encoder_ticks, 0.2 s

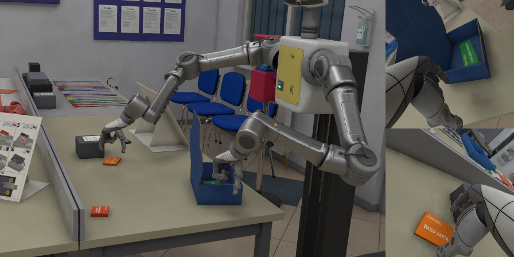R joints 71 38 -99 73 44 -60 97, 793 -238 59, -3 -10 -99, 91 -41 1, 52, tips 11 4 134, 16 98 136, 7 47 80, -11 43 71. L joints 2 49 -2 123 78 -82 -38, 465 341 103, 0 0 -100, -34 94 0, 51, tips 11 -5 134, 16 -97 135, 7 -47 80, -11 -44 71. Torso joints 793. Base. Camera 957 1725 667, -25 -94 -25, -97 24 5
2861,2477,920,2874,2546,1371,3155,52,11,4,134,16,98,136,7,47,80,-11,43,71,2072,2608,2021,3451,2935,1112,1612,51,11,-5,134,16,-97,135,7,-47,80,-11,-44,71,793,0,0,2048

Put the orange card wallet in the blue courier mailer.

2843,2462,919,2848,2528,1385,3162,52,10,4,134,16,98,135,7,47,80,-11,44,71,2072,2608,2021,3451,2935,1112,1612,51,11,-5,134,16,-97,135,7,-47,80,-11,-44,70,793,0,0,2048
